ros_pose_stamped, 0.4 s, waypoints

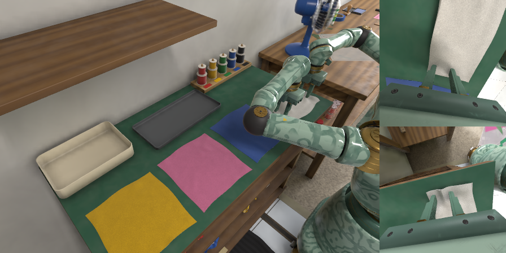R 495 -92 815, 0 -1 -100, -100 0 0, 30. L 495 94 815, 1 0 -100, -100 1 -1, 32. Base. Camera 180 906 1480, 53 -49 -69, -68 -73 0
right_pose: {position: {x: 0.4946, y: -0.0920, z: 0.8145}, orientation: {x: 0.707, y: -0.707, z: 0.005, w: 0.003}}
right_gripper: {position: 0.0302}
left_pose: {position: {x: 0.4951, y: 0.0943, z: 0.8146}, orientation: {x: -0.705, y: 0.710, z: -0.003, w: 0.002}}
left_gripper: {position: 0.0321}
base: {forward: 0.0000, left: 0.0000, turn_left: 0.000}

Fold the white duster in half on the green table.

right_pose: {position: {x: 0.4918, y: -0.0921, z: 0.8105}, orientation: {x: 0.707, y: -0.707, z: 0.001, w: 0.007}}
right_gripper: {position: 0.0259}
left_pose: {position: {x: 0.4922, y: 0.0942, z: 0.8126}, orientation: {x: -0.705, y: 0.709, z: -0.002, w: 0.001}}
left_gripper: {position: 0.0268}
base: {forward: 0.0000, left: 0.0001, turn_left: 0.000}
